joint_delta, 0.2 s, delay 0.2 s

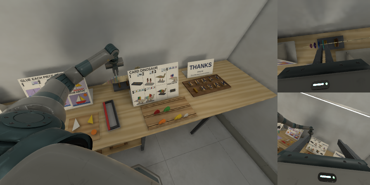R joints 26 47 48 128 -58 89 -16, 397 -360 646, 50 86 -7, 85 -48 21, 128. L joints 43 52 -37 88 -134 92 64, 667 532 183, 23 22 -95, 71 -70 1, 10. Torso joints 855. Base. Head 27 49. Camera 124 36 776, 58 30 -76, 46 -89 0

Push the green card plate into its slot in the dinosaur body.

L459543499671544515476503 B500500500
